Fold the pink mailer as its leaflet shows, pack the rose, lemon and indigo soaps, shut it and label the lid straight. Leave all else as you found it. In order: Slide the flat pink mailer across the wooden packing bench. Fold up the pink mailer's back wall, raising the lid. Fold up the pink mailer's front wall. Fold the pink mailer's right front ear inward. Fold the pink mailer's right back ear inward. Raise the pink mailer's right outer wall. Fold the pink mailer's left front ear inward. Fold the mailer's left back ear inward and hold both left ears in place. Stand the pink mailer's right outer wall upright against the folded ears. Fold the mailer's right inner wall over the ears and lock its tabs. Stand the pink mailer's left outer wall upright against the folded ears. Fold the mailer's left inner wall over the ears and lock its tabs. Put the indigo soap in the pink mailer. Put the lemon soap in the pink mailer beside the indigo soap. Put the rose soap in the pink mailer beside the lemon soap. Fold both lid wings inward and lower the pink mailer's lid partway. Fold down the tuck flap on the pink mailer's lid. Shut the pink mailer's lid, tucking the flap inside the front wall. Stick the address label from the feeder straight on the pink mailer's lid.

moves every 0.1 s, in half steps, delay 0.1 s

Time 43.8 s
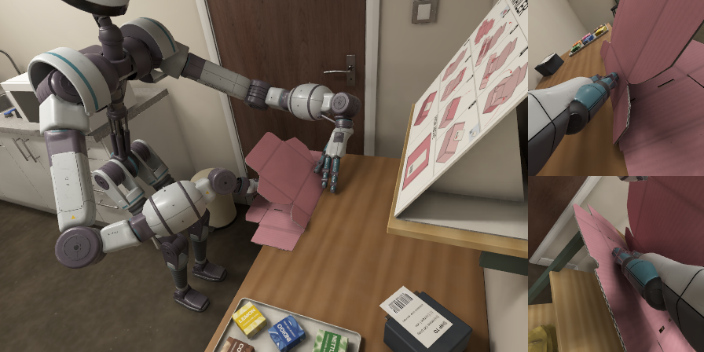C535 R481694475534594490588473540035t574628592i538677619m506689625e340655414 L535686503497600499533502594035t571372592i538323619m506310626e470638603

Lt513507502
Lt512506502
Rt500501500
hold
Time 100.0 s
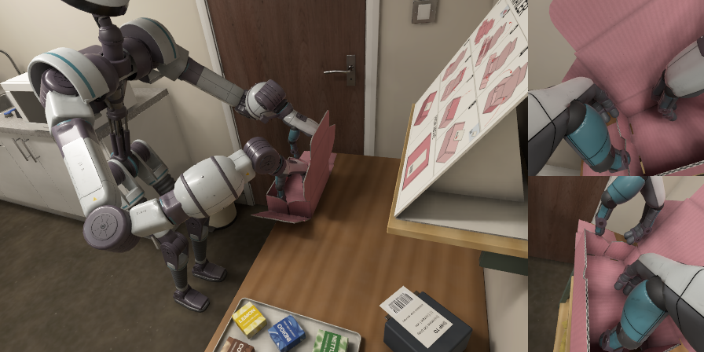C535 R496673469500600501580500560093t521501653i530615654m505614654e374637408 L512662504501600499405501530066t521486653i530400654m506399654e457652614

R492400493503510495500m500517496
R486420485504518489500i500504499
R478450478506526482500 L500524500
R475476476507530481500
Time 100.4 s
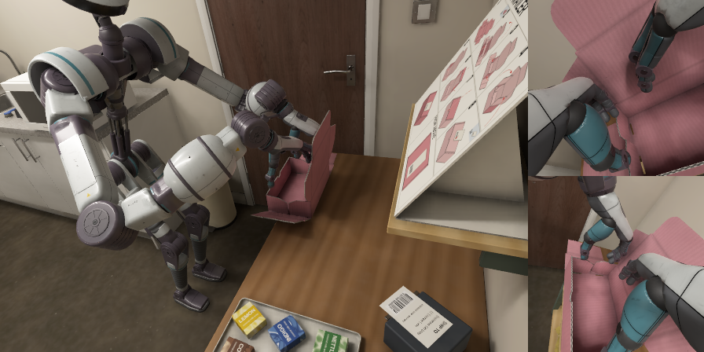C535 R494651468505600502584495554119t521477646i530639647m505639649e374631403 L512662504501600499405501530067t521486653i529399654m506398654e457652614

R472496477508532479500
R473502475508532479500
R472508477508532479500
R474510478508532479500
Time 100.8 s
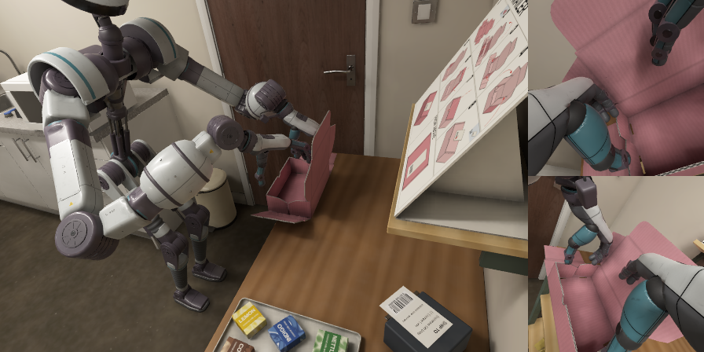C535 R489647463520598504592480534119t521476646i530640648m505640649e359635400 L512662504501600499405501530067t521486653i530399654m506398654e457652614

R474510478506532478500
R474510478506532478500
R474512478506532478500
R474514478506532478500
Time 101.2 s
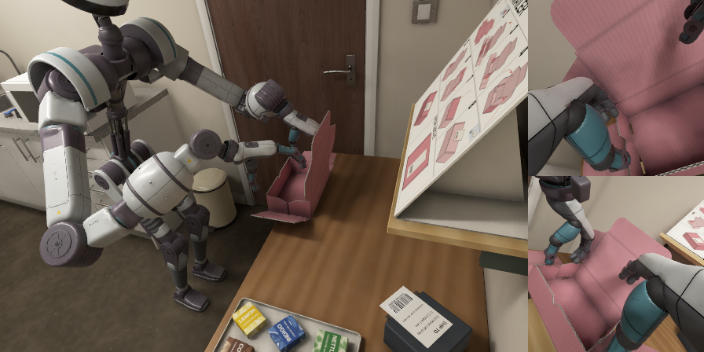C535 R484647458536593503593464511119t521476646i530640648m505640649e344643403 L512662504501600499405501530067t521486653i530399654m506398654e457652614

R473512479506532478500
R474512480506532478500
R474512480506532478500
R474512480506532478500e446566577
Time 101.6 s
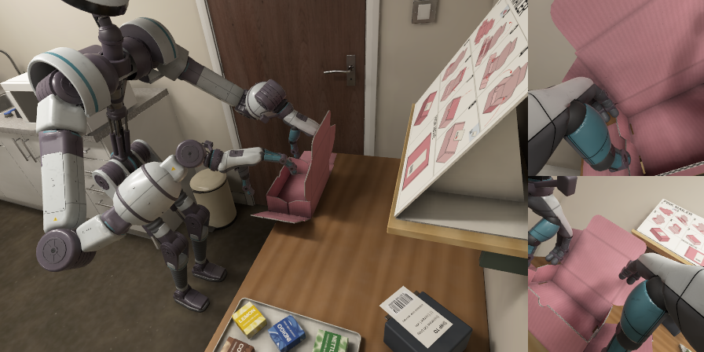C535 R478648454550586498586450488119t521476646i530640648m505640649e330654412 L512662504501600499405501530067t521486653i530399654m506398654e457652614

R474512480508534479500e449566586
R477514480508534479500e455568601
R477512480505534480500
R476514481505534480500
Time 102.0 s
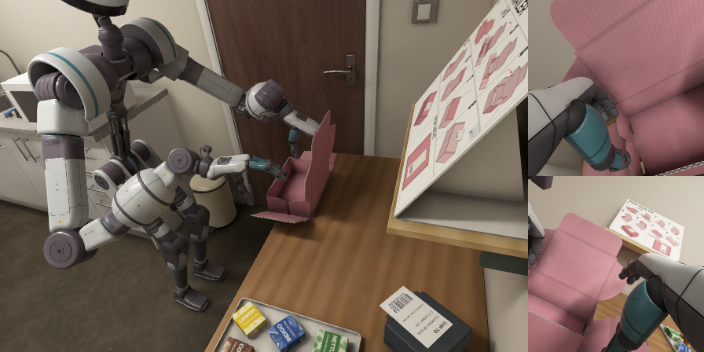C535 R473649449562578491572439467119t521476646i530640648m505640649e319667429 L512662504501600499405501530067t521486653i530399654m506398654e457652614

R477518480506534478500
R476524477506534478500
R477536472505534480500
R479552469507532481500e473536642
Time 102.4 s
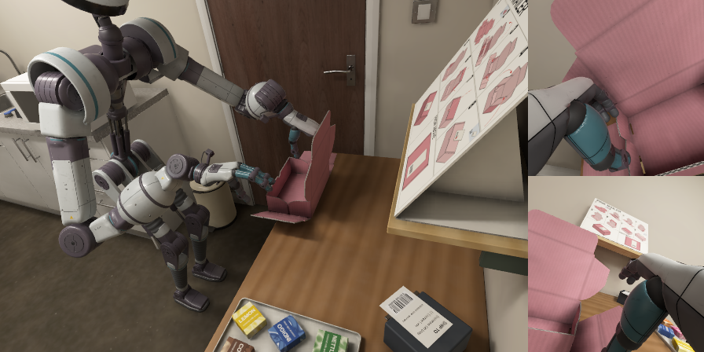C535 R468651444570568479552431449119t521476646i530640648m505640649e311679454 L512662504501600499405501530067t521486653i530399654m506398654e457652614

R487578467504522486500e472520611
R496594467501512494500e473510574
R502572478
hold
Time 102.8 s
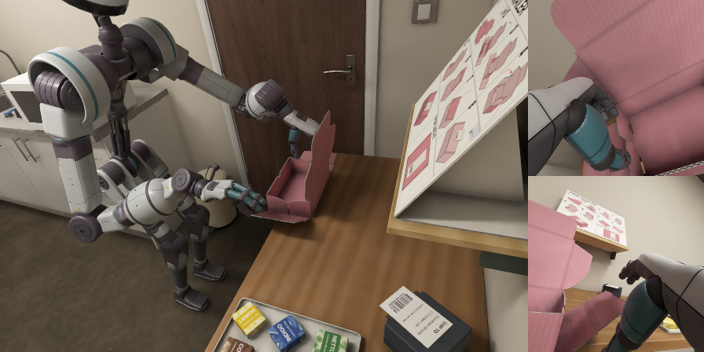C535 R464664437572562470536429440119t521476646i530640648m505640649e305684475 L512662504501600499405501530067t521486653i530399654m506398654e457652614

hold
hold
R503504499
hold
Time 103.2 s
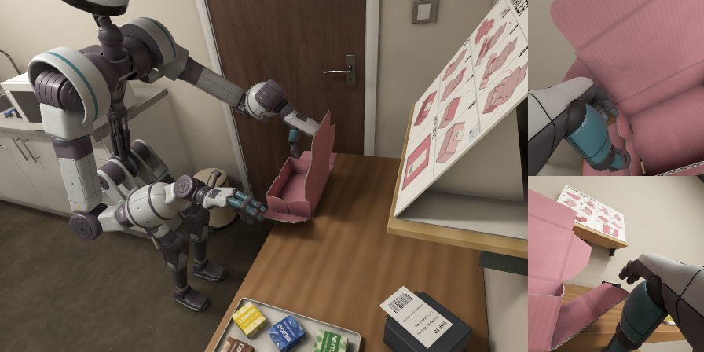C535 R464667436572562469535429440119t521476646i530640648m505640649e305684477 L512662504501600499405501530067t521486653i529399654m506398654e457652614

R505506499
R505506499
R505506499
hold
hold
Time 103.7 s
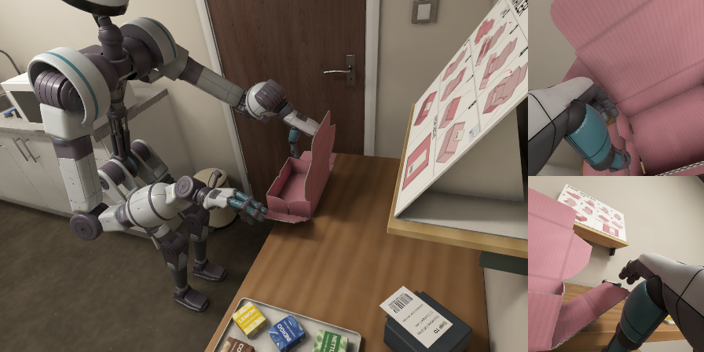C535 R464668436572562469536429440119t521476646i530640648m505640649e305684478 L512662504501600499405501530067t521486653i529399654m506398654e457652614

R521502492
R540504484
R552504479500500500500e548506482
R548502482e543504481
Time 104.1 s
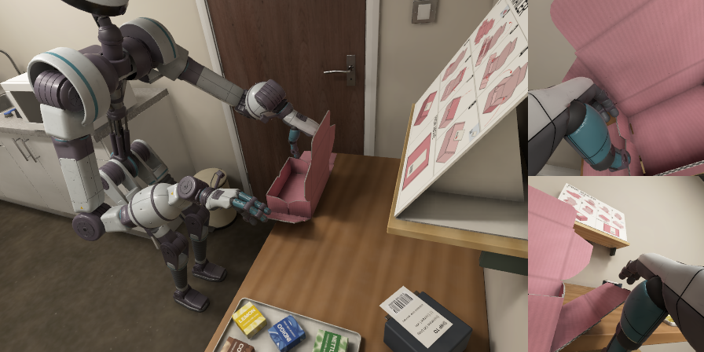C535 R468668435572562469535429440119t521476646i530640648m505640649e309685477 L512662504501600499405501530067t521485653i530399654m506398654e457652614

R533486491e533502483
R519468507e523500488
R512462519500500500500e518502492
R512462523
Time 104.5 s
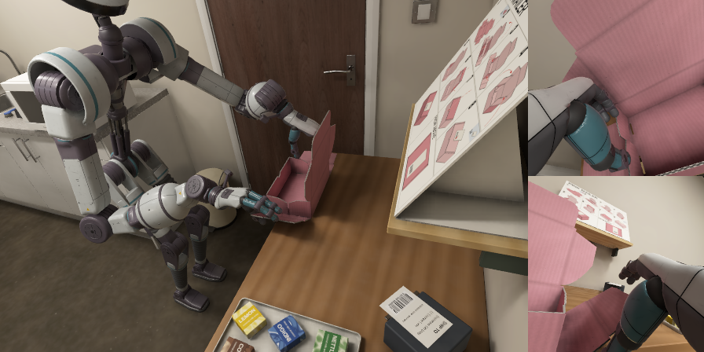C535 R474665433572562469535429440119t521476646i530640648m505640649e316685473 L512662504501600499405501530067t521486653i529399654m506398654e457652614

R516468528
R518470532497498501500
R521478535491492504500
R524486535484486507500
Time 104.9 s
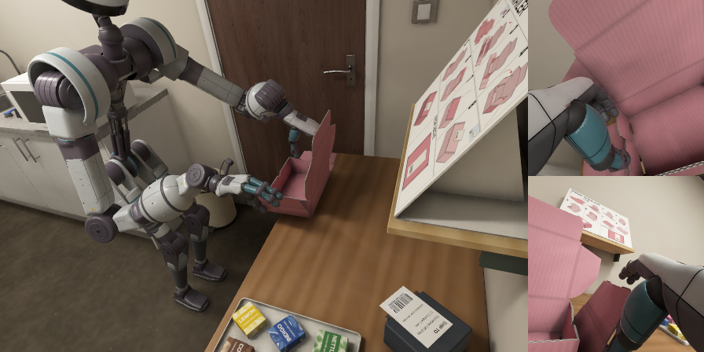C535 R477658439572562469536428441119t520476646i530640648m505640649e321686474 L512662504501600499405501530067t520486653i529399654m506398654e457652614

R516494524t502500501
R507500509496496502500
R503502502t503500501
Rt503500500
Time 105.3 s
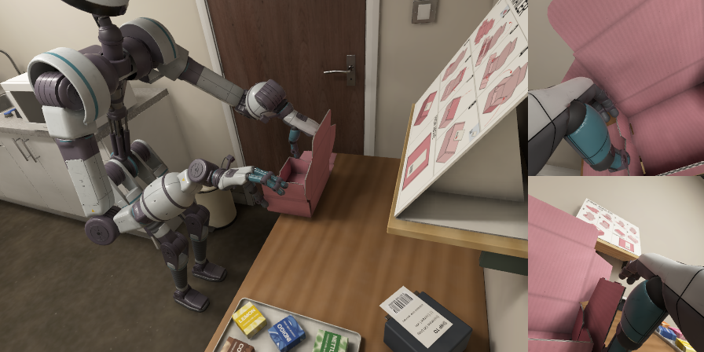C535 R479655444572561469541425449119t520476646i530640648m505640649e322685470 L512662504501600499405501530067t520486653i529399654m506398654e457652614

Rt503500500
Rt503500500
Rt502503502i500498501m500498501
R502502504502498501500t501507503i500495503m500494503
R500504507499498502500t501510505i500491505m500491505e494496490
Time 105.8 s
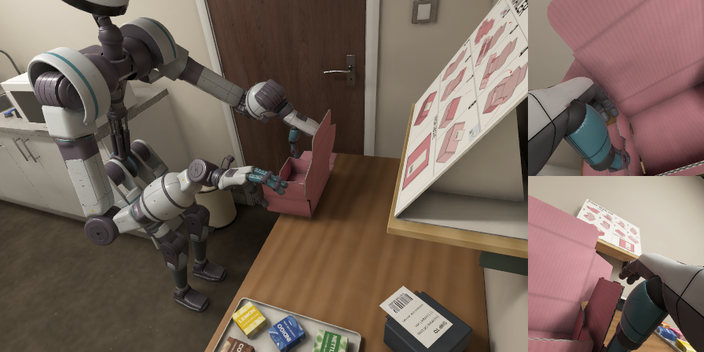C535 R479655444573561469542425449119t521476646i530639648m505640649e322685470 L512662504501600499405501530067t520486653i529399654m506398654e457652614

R498506508t501512505i500490505m500489504
R498506508t501510504i500489504m500489502
R498506508t502509503i500489502m500489501
R499508506500498500500i500492501m500490501
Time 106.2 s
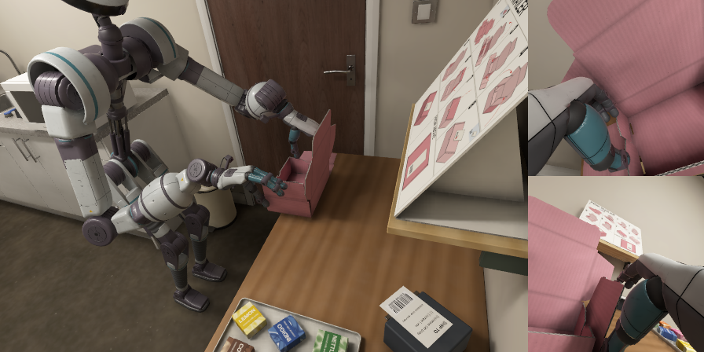C535 R478656446572562469543425450119t519487651i530628654m505628654e320685469 L512662504501600499405501530067t520486653i529399654m506398654e457652614

R500510504t502506501i500492500m500490500
R501510503i500492500m500490500
R502508504t502506500i500490500m500489500
R501508505499500502500t502508500i500490500m500490500
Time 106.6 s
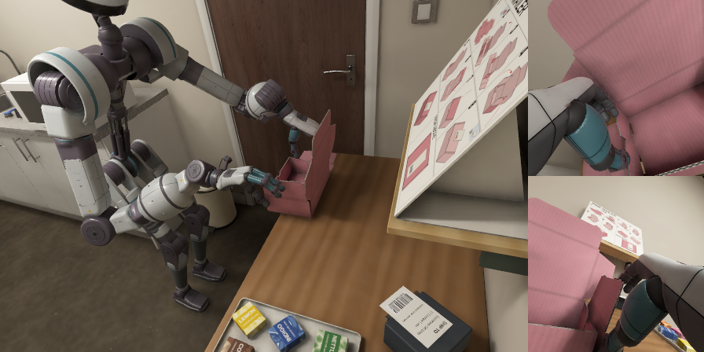C535 R478657447573561470543424451100t520495653i529616655m506615654e319685469 L512662504501600499405501530067t520486653i529399654m506398654e457652614

R500508507t501510500i500495500m500495500
R499510506t501510500i500495500m500497500
R500510504500500500500t501500500i500499500m500499500
R500510504t502508501i500492500m500495500
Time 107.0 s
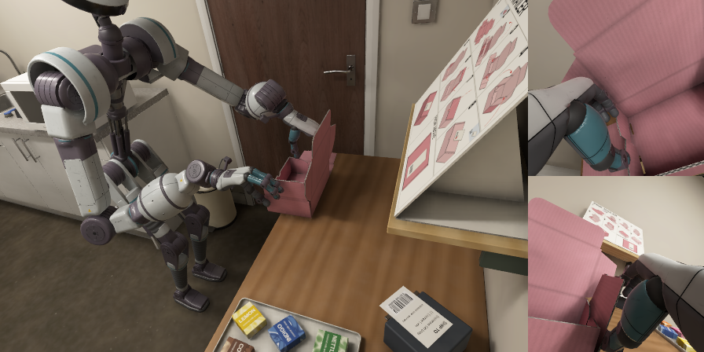C535 R477658448573562469544424451081t520506653i529607655m506606654e318685471 L512662504501600499405501530067t520486653i529399654m506398654e457652614

R500508504t502521500i500484499m500491499
R500510507499498502500t503535496i500476497m500488498
R501508505t503531495i500483498
R501508505497498501500t501486500i501514501m500508501
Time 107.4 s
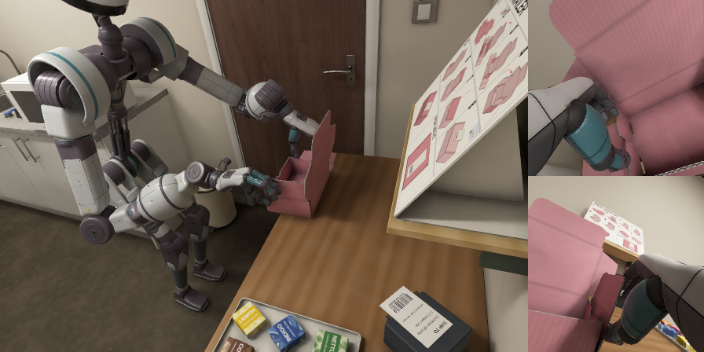C535 R476660449573562470544424452048t521525653i529590654m506597653e316685471 L512662504501600499405501530067t520486653i529399654m506398654e457652614

R502504508490492506500t500471502
R505502512478482510500t500466501
R506498513472476512500t501479499i500505500e489470401
R506500513474476513500t502487499e493464394
